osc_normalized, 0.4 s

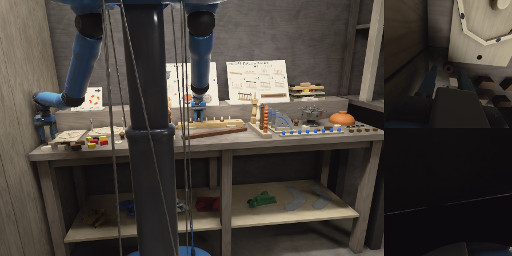R 627 -259 51, 0 0 -100, 1 -100 0, 29. L 423 610 45, 0 0 -100, -8 -100 0, 47. Base. Camera -1051 -72 478, 96 -8 -27, -9 -100 -3

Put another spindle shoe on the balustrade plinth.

[-0.001, -0.002, -0.035, 0.000, 0.000, 0.000, 0.98, 0.000, 0.000, 0.000, 0.000, 0.000, 0.000, 0.00, 0.000, 0.000, 0.000]
